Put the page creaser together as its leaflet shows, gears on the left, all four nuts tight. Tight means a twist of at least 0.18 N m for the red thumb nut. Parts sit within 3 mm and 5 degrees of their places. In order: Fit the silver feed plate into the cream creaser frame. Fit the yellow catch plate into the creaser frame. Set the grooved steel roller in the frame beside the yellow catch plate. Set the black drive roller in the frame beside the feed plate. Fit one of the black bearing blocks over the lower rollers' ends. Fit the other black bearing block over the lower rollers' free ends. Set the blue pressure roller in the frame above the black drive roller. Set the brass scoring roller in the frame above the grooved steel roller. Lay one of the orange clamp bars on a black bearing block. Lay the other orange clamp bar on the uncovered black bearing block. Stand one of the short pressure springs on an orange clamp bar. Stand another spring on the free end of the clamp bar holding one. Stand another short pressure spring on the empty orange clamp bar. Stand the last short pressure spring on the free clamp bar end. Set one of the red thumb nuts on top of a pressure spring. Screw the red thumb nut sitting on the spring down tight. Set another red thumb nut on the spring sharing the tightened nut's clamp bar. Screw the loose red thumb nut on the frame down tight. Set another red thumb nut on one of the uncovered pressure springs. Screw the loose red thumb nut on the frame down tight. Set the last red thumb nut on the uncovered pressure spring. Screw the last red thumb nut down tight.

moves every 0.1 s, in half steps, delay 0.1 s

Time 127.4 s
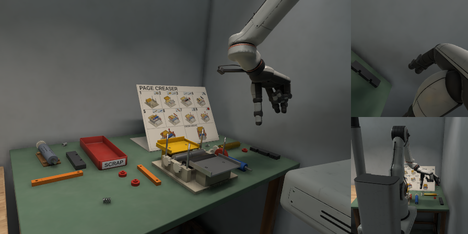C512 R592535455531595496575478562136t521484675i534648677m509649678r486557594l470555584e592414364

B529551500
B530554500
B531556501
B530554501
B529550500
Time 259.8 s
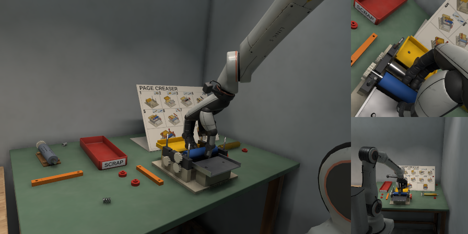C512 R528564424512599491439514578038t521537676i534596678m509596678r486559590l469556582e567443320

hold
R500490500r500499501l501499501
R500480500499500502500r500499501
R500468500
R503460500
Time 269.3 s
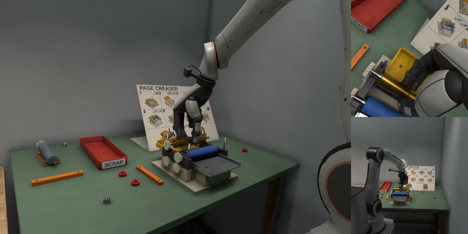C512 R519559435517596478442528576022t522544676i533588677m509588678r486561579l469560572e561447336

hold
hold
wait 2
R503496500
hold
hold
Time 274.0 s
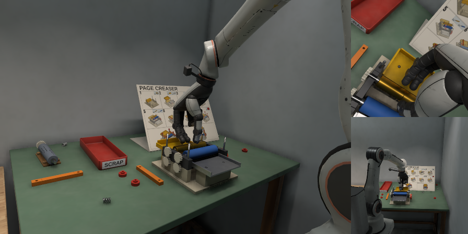C512 R519557436518596479442528576034t521539676i534594678m509594678r486557588l469557580e561446336

R500484500r500500503l500500502
R501496498r500500503
hold
hold
Rt500498501i500503501m500499499r500501501
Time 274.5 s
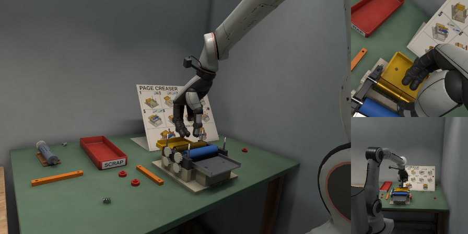C512 R519553436518596479442528576034t521539676i534594678m509594678r486557593l469556584e562446335

Rt499487503i498516504m499488492
Rt499468503i496534503m498473468
Rt501459501i492542499m499471447
Rt501461496i493534495m500481447
Rt501476495i492520495m502494466
Rm501498486
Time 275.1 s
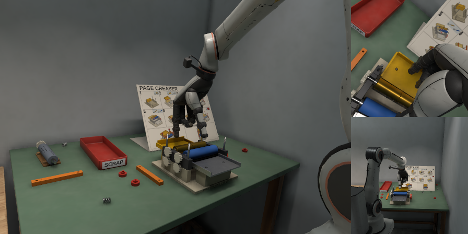C512 R519553436518596479442528576084t522495678i526640679m508562624r486557594l469556584e562446335

Rm501500493
Rm500501495
hold
hold
hold
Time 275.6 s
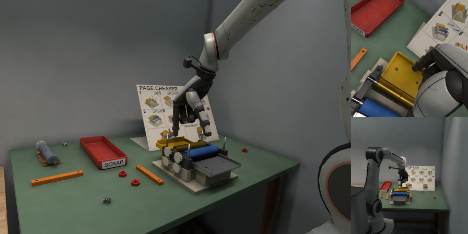C512 R519553436518596479442528576099t522485675i522648676m509562606r486557594l469556584e562446335

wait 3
R491496495502500501500t500512502i500495502
R480494490t500517502i500489502
R475492486503500500500t500516501i500489501
R474492485506500499500t500511500i500490500
R466492481506500499500t500511500i500489500
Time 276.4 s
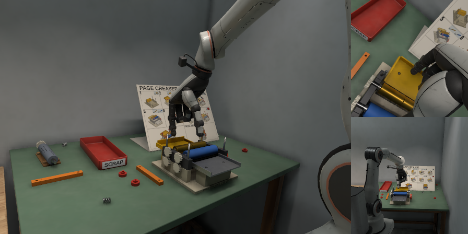C512 R515552434518596480442527577077t522501677i522637678m509562606r486557594l469556584e561446334

R458490480506500499500t500514500i500488500
R453492476506500499500t500513500i500488500
R453492476506498499500t500510498i500489500
R454494477507498501500t500508494i500488497
R453494476506500502500t500508487i500488490
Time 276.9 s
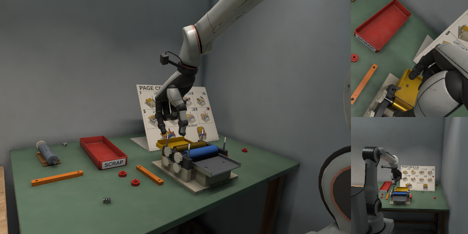C512 R503550429519597485442523578050t522519676i522620678m509562606r486557594l469556584e560445330

R451496475504500501500t501508484i501488483
R450496476506500499500t500503491i502489482
R450498476507500501500t501505491i502490489
R453500476506498502500t501509494i501490496
R453502476504498501500t501505495i500501499
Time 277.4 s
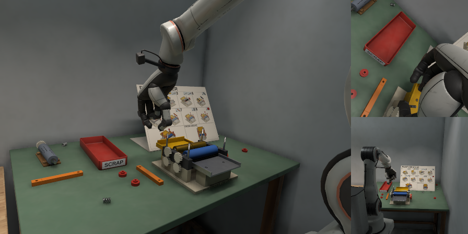C512 R488549423519598492441518579027t523531658i524597657m509561606r486557594l469556584e558445328

R453504476506500499500t501507497i501497498m500500498r500500498l501500499
R451504475507500501500t500496500i501497500m500501500r499500500l501500500
R451506475t500501500
R454508477504500501500t501504501i500497501m500500501r500500501l500500501
R453510479507500501500t501506500
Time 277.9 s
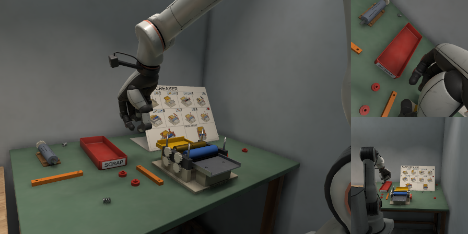C512 R474551417520598497441515580020t524535655i525592657m509562605r485557594l470556584e554446328

R454510477507498501500t501505500
R454514477504498501500t500505497i501493497m500500498r500500498l501500499
R456516478504500501500t499500500i499500500m500501500r500499500l501500500
R456518478506500499500t500501499i500498499m500501500r500500499
R456518478507498501500t500499501i499503501m500500501r500500501l500500501
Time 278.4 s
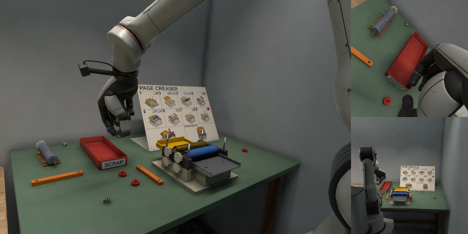C512 R460555411521598502441511580012t524542654i525589656m509562604r486557593l470556584e548447329

R456520478
R459522478504500501500
R459524478506500502500
R459524478506500502500
R462528481506500499500
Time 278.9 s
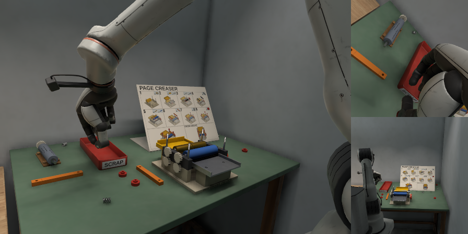C512 R448562406521598507440506580013t524542654i525591656m509562605r486557594l470556585e540450330

R462530483506498499500
R462528483506498502500
R464530482506500502500
R466532481504500501500
R468532483504500501500
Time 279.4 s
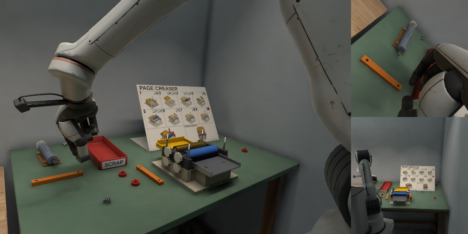C512 R437570401521597512440503580013t524542654i525591656m509562605r486557594l470556585e530454332

R471530485504498501500
R476524489504498501500
R482518491
R486514492503500502500
R489512491
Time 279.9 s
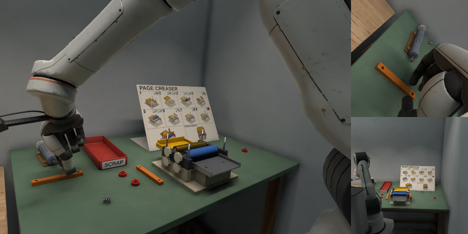C512 R429578398522596515440501580013t524542654i525591656m509562605r486557594l470556585e522459332

R494506495
hold
R503498500
hold
R500498500
R492510507500498500500
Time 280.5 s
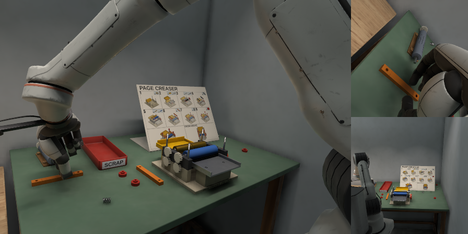C512 R428580398521597516440500580013t524542654i525591656m509562605r486557594l470556585e520460332

R486522515
R487522513
R491516508
R496512505
R498510503
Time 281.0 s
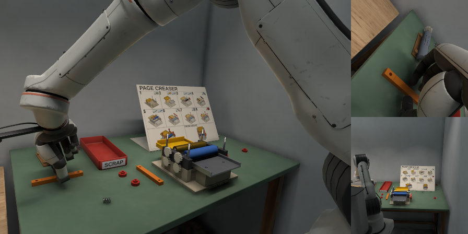C512 R424585400521596516439500579013t524542654i525591656m509562605r486557594l470556585e516464334

R499504502
hold
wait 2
R503498500
R503500500
hold
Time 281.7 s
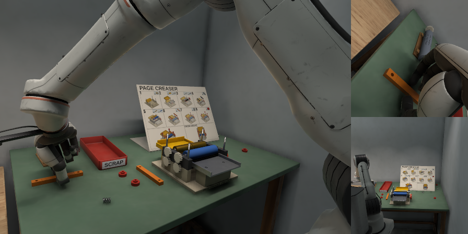C512 R424586401521596516439500579013t524542654i525591656m509562605r486557594l470556585e515465335

R501500498
R501502498
Rt500504500i500498500
Rt500506500i500496501
hold
Ri500496500
Ri501495500m500500501
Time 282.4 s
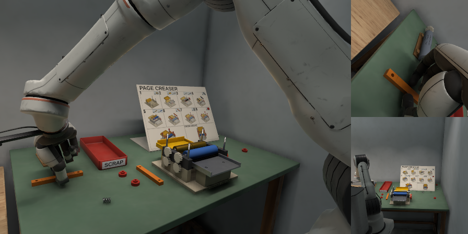C512 R424586401520597516439500579006t524547654i525588656m509562605r486557594l470556585e515465335

Rt500502500
Rt500502500i500496500
Rt500499500i500496500
Rt500500499i500499500
Rt501503498i501497498m500500497r500500497l500500498
Rt501508497i501494497m500499495r500500496l501500496
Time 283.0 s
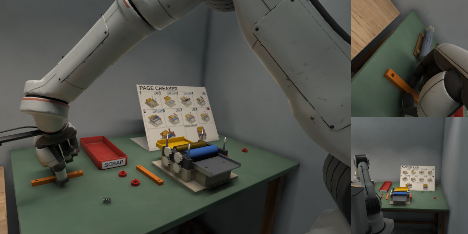C512 R424586401521597516439500579003t524548654i526583656m509561605r486557594l470556585e515465335

Rt501508497i501493497r500500496l501501496
Rt501508498m500500495r500500496l501501496
Ri501493498m500500495r500500496l501501496
Rr500501496
Rt501507497m500500496r500501496l500501497
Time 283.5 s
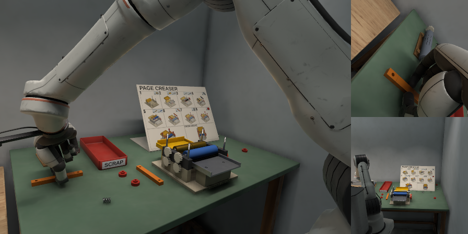C512 R424587401521597516439500579000t525550654i526582656m509561597r486557587l470557578e515465335

Rm500500496r500501496l500501497
R503496500
R503490500m500501496r499501497l500501497
R503482500t500506497i501494497r499501497
R502464497t500503499i500497499r499502498l500501498
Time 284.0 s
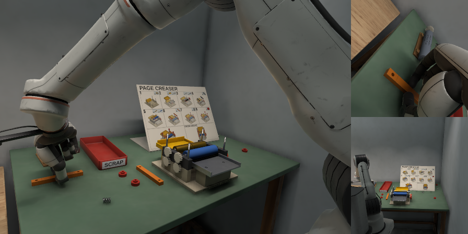C512 R424586401521596516439500579000t525550654i526582656m509562591r486558582l469558574e515465335

R504450495500502500500t500502499m500502499
R524450501500516500500r500502499
R549460508500528500500t501503499i501497498
R563468514498534499500t501505498i501496498
R566472513498536499500i501495498
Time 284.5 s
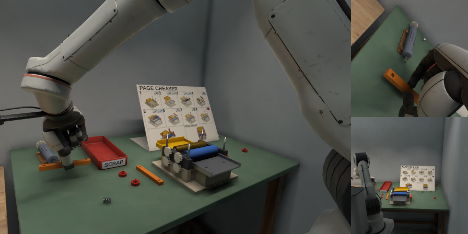C512 R431575402522597513451499587002t524549654i526582656m509564590r486560580l469559573e520460333

R569476513498538499500t501506497i501494497
R570474514500538497500t501507497m500500499
R573474514500538497500t501508497i501493497r499501499
R575474515500538497500i501493497
R576472516500536497500t501509497i502492497
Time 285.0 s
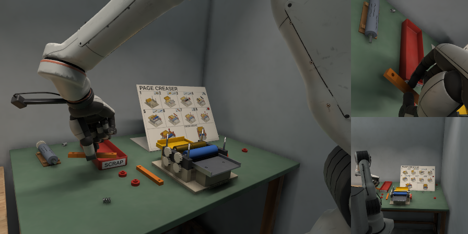C512 R450568405524597504484500599002t525550654i526582656m509564589r486561580l469559572e527456332

R576474516500536497500
R575474515500538497500
R575474515500538497500
R575472515500536497500
R576474516500536497500
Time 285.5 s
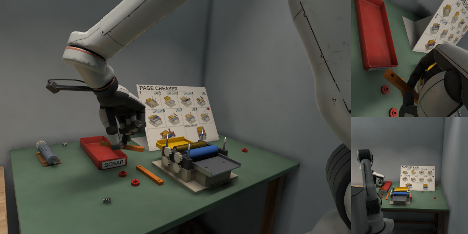C512 R470561408524597495519501598001t525551654i527582657m509564589r485561579l469559572e534453332

R576474516500538497500
R576474516500538497500
R575474515500536497500
R575474515500536497500
R572474515498536496500
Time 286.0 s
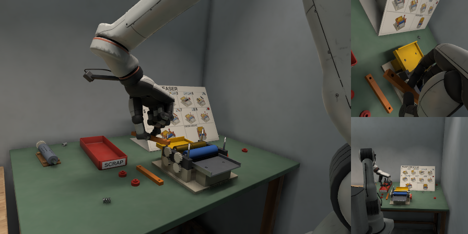C512 R489554412520597487552501586001t525551654i527582657m509564589r485561579l469559572e540450333

R572474515498538496500
R569476513500536497500
R564480512500534497500
R545498510500524497500
R526516505500514497500
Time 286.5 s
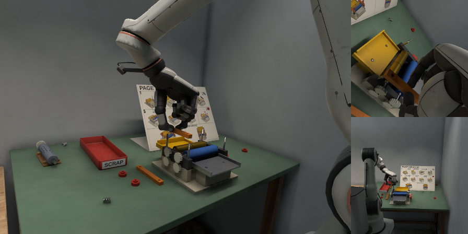C512 R505548415516597480575501566001t524551654i527582657m509564589r485561579l469559572e545449335

R512514501
hold
R503498500
hold
hold
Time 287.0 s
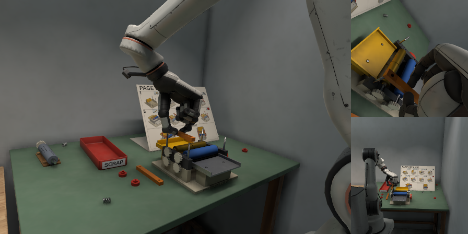C512 R509551415515597479579501561001t524551654i527582657m509564589r485561579l469559572e545450337

R503500500501500498500
R503500500501502498500
R501502498500502497500
R502502501501502496500
R502502501
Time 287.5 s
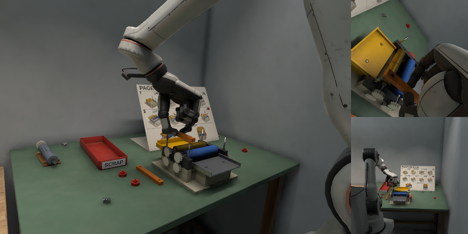C512 R509551416517596479580499560001t524551654i527582657m509564589r485561579l469559572e544450337

R503502500501502498500
R501502498501502498500
R501502498500502497500
R501502498501502496500
hold
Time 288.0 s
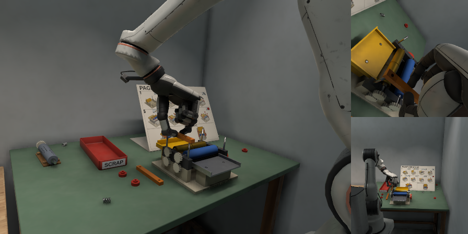C512 R509552416520596480581496559001t524551654i527582657m509564589r485561579l469559572e542451339

R503502500
R503502500
R503502500
R501502498
R501502498
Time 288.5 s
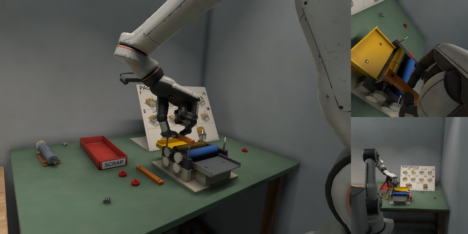C512 R509553416520596480581495559001t524551654i527582657m509564589r485561579l469559572e541452339

R503502500
R503504500
R503508500
R503510500
R503510500
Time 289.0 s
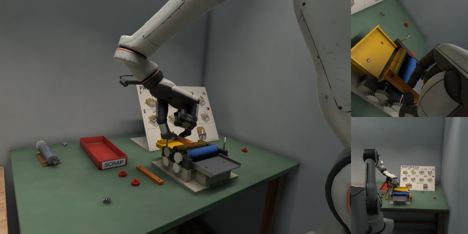C512 R509555416520596480581495559001t524550654i527582657m509564589r485561579l469559572e541452340

R503510500
R503508500
R503506500
hold
R503502500
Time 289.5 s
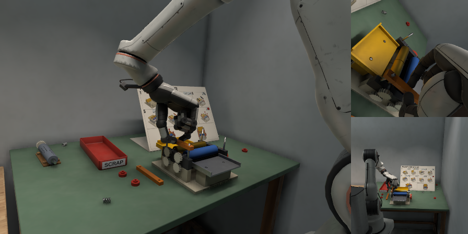C512 R509558416520596480581495559001t524550654i527582657m509564589r485561579l469559572e540453340

R503502500
R503504500
R503506500
R503498500
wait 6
R501500498
R501500498500498500500
R504500498
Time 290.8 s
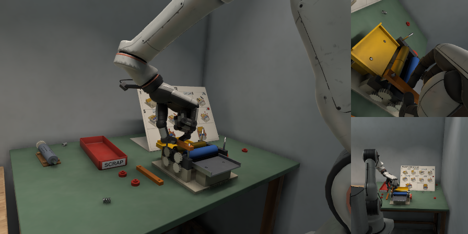C512 R509558416520596480581495559001t524550654i527582657m509564589r485561579l469559572e540453340

hold
R504498501
R503500502500504500500
hold
R502500501500502500500
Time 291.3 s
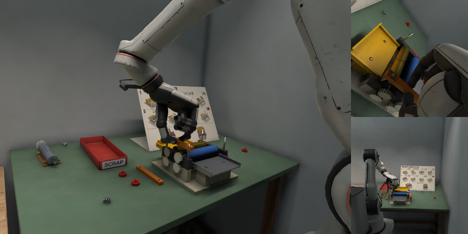C512 R509558416520596480581495558001t524550654i527582656m509564589r485561579l469559572e540453340

hold
R500498500500498500500
R501498498500496500500
R501500498
hold
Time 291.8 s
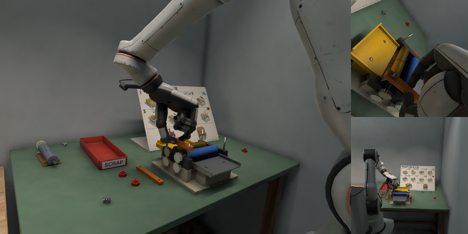C512 R509558416521596480581495559001t524550654i527582657m509564589r485561579l469559572e540453340

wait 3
R500500497499498502500
R501500496
hold
R502498497502502501500
R504498498502504501500
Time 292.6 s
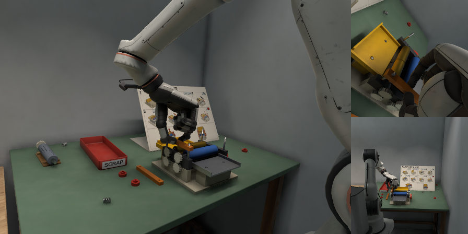C512 R508558416520596480580496560001t524551654i527582657m509564589r485561579l469559572e540452340

R504498498500506500500
R504500501
R504500501500500500500
R504500501500496500500
R502500501500494500500
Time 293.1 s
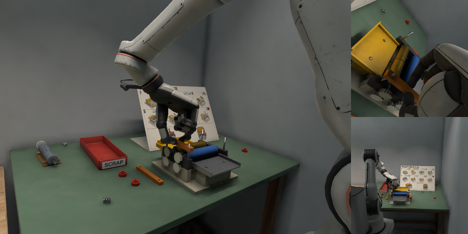C512 R509558416519596480582496557001t524550654i527582657m509564589r485561579l469559572e540453341

hold
hold
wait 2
R504498501503498500500
R503500502
R503500502500502500500
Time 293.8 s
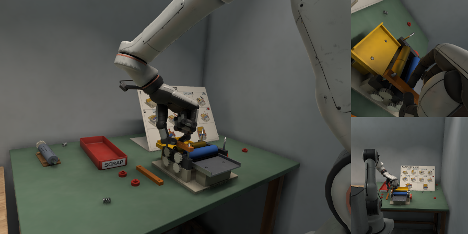C512 R509559416520596480580495559001t524550654i527582657m509564589r485561579l469559572e540452340

R502500501500504500500
R502500501500504500500
R500500500500504500500
R501500498
R501500498500498500500
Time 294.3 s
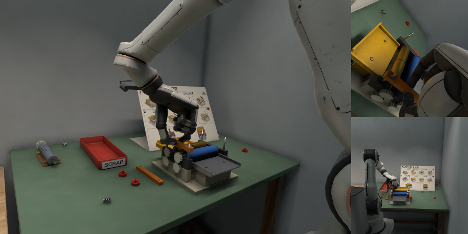C512 R509559416520596481582495557001t524550654i527582657m509564589r485561579l469559572e539453341

R501500496500496500500
R501500496500494500500
hold
hold
R503500500
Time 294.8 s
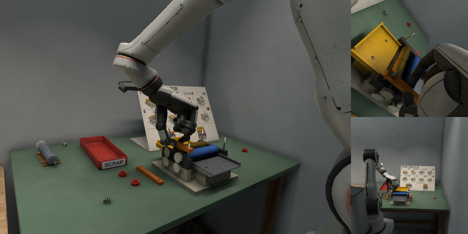C512 R508559416521596481580494560001t524550654i527582657m509564589r485561579l469559572e540453340

R503504500
R501508498
R501510498499502502500
R501510498
R503510500
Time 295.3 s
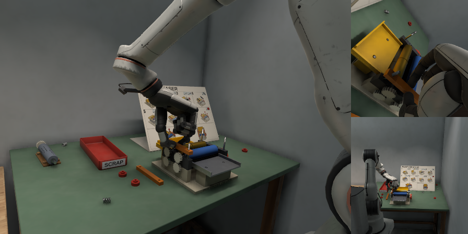C512 R508561416520596481580495559001t524551654i527582657m509564589r485561579l469559572e539453341

R502510497
R502508497
R501508498
R503510500
R503508500
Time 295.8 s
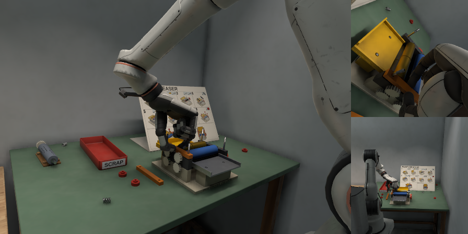C512 R509564416520596480581495559001t524551654i527582657m509564589r485561579l469559572e538454342

R501502498500502500500
hold
hold
R501498498
hold
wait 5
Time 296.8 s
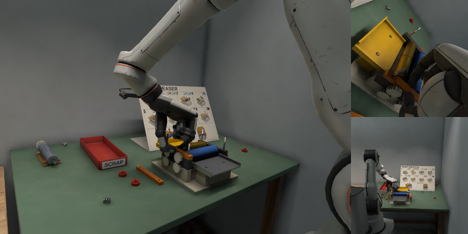C512 R508565416520596480581495558001t524551654i526583657m509564589r485561579l469559572e538454342

hold
Rt501507497i500493496
Rt500502499i500497499r501500500l499500500
Rt500499500i501500500
Rt500499500i501501500
Rt500498500i500502500
Rt500498500i499502500r499500500l501500500
Rt500495500i499505500m500499502r499499501l501499501
R503498500m500499508r499500505l501500502
Rm500499508r500498505l502496505
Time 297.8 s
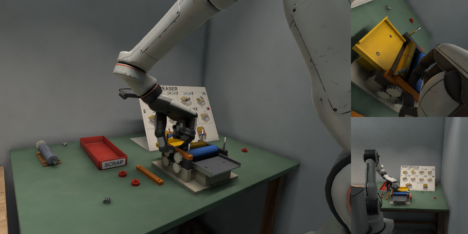C512 R508565415520596480581495558006t524547654i526586657m509563589r486560580l468559573e538454342

Rm500500509r500497509l501499506
Ri499500499m500500508r500498507l501499504
Rm499499507r500500505l501500502
Ri499500500r500500503l500500502
Rm500500502r500500503l500500502
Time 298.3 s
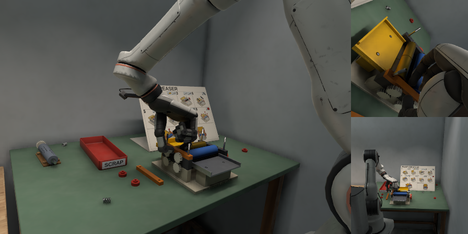C512 R508565416520596480581495558010t524544654i525589656m509562603r486558590l469557579e538454342

Rl500500502
Rr500500502l501500502
R501494498m500500501l501500502
R500490500l501500502
R500480503l500499502
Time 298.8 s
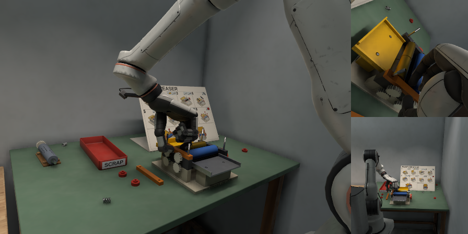C512 R508564416520596480581495558010t524544654i525590657m509561605r486558594l469556583e538454342

R499470504
R489460511500500503500
R477456523502500504500l501500500
R463458535503500502500
R451466543505500504500t501498500i500502500
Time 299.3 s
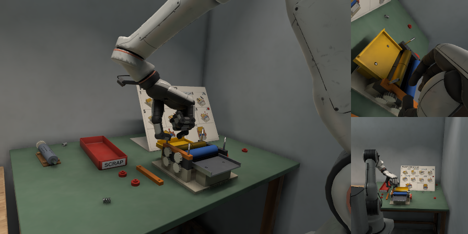C512 R504555420518597481581496558010t524544654i525590657m509561605r486557594l470556584e538454342

R440478545507500508500t500492500i499507499
R434486542508500509500t499487503i498512502
R431500527510500510500t496484512i497516513
R431512510511500511500t497487517i498509514
R447530487511500511500t496493513
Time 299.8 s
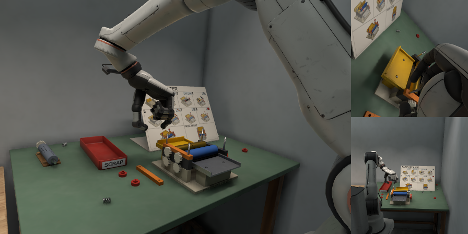C512 R486552430512599488582497558034t522528663i522606666m509562605r486557594l470556584e530460348

R463544466513500513500t497497506i500503504
R482556451510500513500t499498501
R501558443509500512500
R517558442507500508500t503502498
R522552449505500506500t502501499
